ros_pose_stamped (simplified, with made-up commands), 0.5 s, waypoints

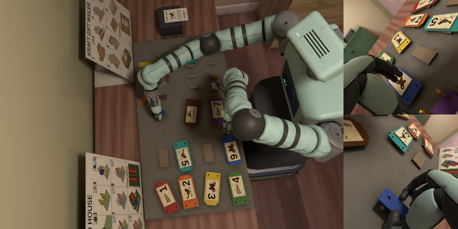R 627 -47 28, 0 1 -100, -3 100 1, 11, tips 15 22 91, 15 54 92, 5 38 54. L 351 49 102, 0 2 -100, -20 -98 -2, 70, tips 13 2 104, 17 -81 105, 3 -81 105. Base. Camera 561 431 1248, 1 -36 -93, -99 11 -5
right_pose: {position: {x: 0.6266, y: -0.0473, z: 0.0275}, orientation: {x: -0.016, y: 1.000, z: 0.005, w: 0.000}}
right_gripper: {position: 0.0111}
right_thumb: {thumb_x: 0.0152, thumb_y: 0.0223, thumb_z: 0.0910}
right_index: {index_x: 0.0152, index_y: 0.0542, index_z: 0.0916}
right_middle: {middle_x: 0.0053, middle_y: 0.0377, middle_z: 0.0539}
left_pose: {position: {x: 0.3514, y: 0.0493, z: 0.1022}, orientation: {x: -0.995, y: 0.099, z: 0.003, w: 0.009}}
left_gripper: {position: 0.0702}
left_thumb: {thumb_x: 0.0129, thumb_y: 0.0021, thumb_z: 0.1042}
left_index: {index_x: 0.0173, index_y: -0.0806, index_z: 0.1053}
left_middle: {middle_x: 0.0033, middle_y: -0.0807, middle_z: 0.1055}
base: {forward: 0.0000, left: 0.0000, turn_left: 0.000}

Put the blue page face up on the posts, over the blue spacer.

right_pose: {position: {x: 0.5642, y: -0.0294, z: 0.0700}, orientation: {x: -0.012, y: 1.000, z: 0.006, w: -0.002}}
right_gripper: {position: 0.0000}
right_thumb: {thumb_x: 0.0153, thumb_y: 0.0262, thumb_z: 0.0891}
right_index: {index_x: 0.0159, index_y: 0.0491, index_z: 0.0892}
right_middle: {middle_x: 0.0053, middle_y: 0.0378, middle_z: 0.0547}
left_pose: {position: {x: 0.3443, y: 0.0911, z: 0.0868}, orientation: {x: -0.965, y: -0.261, z: 0.006, w: 0.008}}
left_gripper: {position: 0.0700}
left_thumb: {thumb_x: 0.0130, thumb_y: 0.0022, thumb_z: 0.1042}
left_index: {index_x: 0.0172, index_y: -0.0809, index_z: 0.1052}
left_middle: {middle_x: 0.0033, middle_y: -0.0808, middle_z: 0.1054}
base: {forward: 0.0001, left: 0.0001, turn_left: 0.000}
